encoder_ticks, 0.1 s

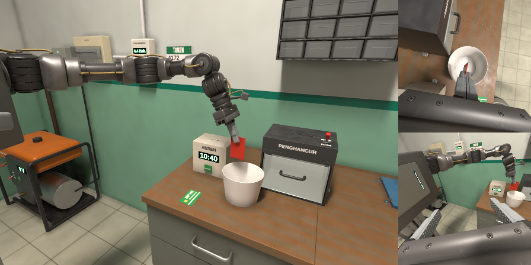R joints 68 35 -37 111 -66 39 -114, 427 -66 435, -35 90 -26, 92 39 10, 110. L joints 86 55 -77 60 -71 -2 -100, 668 539 223, 44 -10 -89, -22 -98 0, 0. Torso joints 836. Camera 782 -194 516, -31 89 -35, 94 33 0
2824,2451,1624,3311,1297,2497,749,110,3026,2677,1174,2725,1245,2020,906,0,836

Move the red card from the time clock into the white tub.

2824,2449,1625,3313,1297,2494,752,110,2981,2628,1166,2682,1303,2014,902,0,836
